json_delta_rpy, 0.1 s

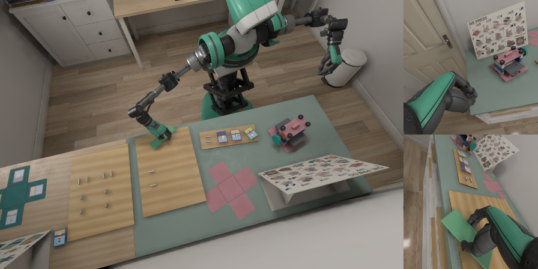R 336 -642 27, 2 1 -100, 80 60 2, 44, tips 17 18 124, 23 78 125, 6 77 125, -10 41 61, -22 40 55. L 476 252 213, 0 -31 -95, -100 0 0, 0, tips 14 -43 123, 24 -50 125, 6 -53 125, -10 -41 60, -21 -40 55. Base. Camera 881 -622 1021, -40 16 -90, 44 90 -4

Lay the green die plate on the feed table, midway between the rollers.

{"right": {"position": {"x": -3.5, "y": -0.3, "z": 0.0}, "rotation": {"roll": -0.3, "pitch": 0.3, "yaw": 4.2}, "grip": 0.47, "ring": {"ring_x": 0.1, "ring_y": 0.1, "ring_z": 1.5}}}
